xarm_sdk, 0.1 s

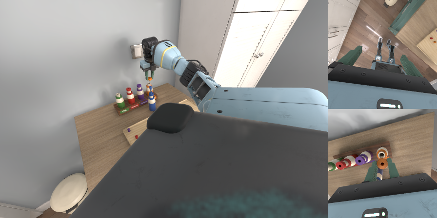R 531 -644 1066, 19 -8 -98, -41 -91 0, 29. L 341 132 1274, 0 0 -100, 0 -100 0, 110. Base. Head -60 42. Camera 90 -72 1422, 37 -64 -67, -87 -50 0
right.set_servo_cartesian([530.6, -643.9, 1066.3, -179.9, -11.7, -24.2])
right.set_gripper_position(222)
left.set_servo_cartesian([340.8, 131.9, 1274.1, -180.0, 0.0, 0.1])
left.set_gripper_position(850)
base.move(0.0, 0.0, 0.0)
head.move(-60.1, 41.9)

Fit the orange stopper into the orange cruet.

right.set_servo_cartesian([542.4, -647.8, 1071.3, -180.4, -12.2, -24.1])
right.set_gripper_position(10)
left.set_servo_cartesian([340.6, 131.8, 1274.0, -180.0, 0.0, 0.1])
base.move(-0.1, -0.2, 0.0)
